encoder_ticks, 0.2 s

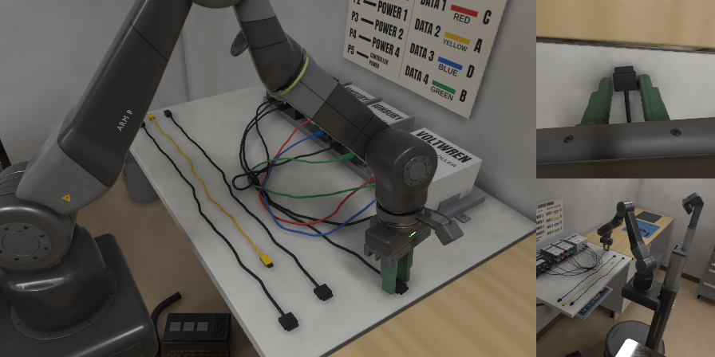R joints 19 47 84 -12 44 71, 545 -269 15, 3 -17 -99, -99 -16 0, 29. Torso joints 490. Base. Camera 114 -567 575, 41 69 -59, 86 -51 1
2264,2581,3009,1907,2554,2851,29,490,0,0,2048

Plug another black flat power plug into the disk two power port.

2264,2581,3009,1907,2554,2851,0,490,0,0,2048
